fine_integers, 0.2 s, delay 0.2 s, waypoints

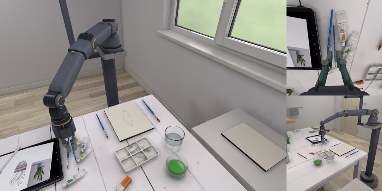R 607 -363 40, 7 0 -100, -5 100 0, 11. Camera 1123 -309 600, -72 38 -57, 46 89 1
60701,-36307,3993,-786,30720,-35,1100

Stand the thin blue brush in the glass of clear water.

60788,-36141,3193,-780,30717,-38,1101
